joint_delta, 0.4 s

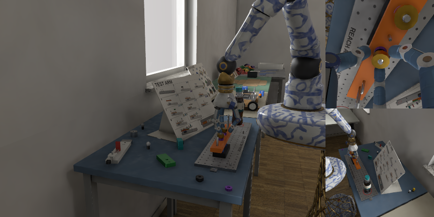R joints -72 32 -45 132 45 32 -6, 342 176 104, -1 0 -100, 100 -7 -1, 30, tips 0 -23 147, 20 11 147, -20 11 147. Torso joints 584. Base. Camera 154 1239 445, 38 -89 -24, -92 -39 -2

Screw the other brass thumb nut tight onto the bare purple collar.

R609456626499375457080501i500500500m500500500 B500500500
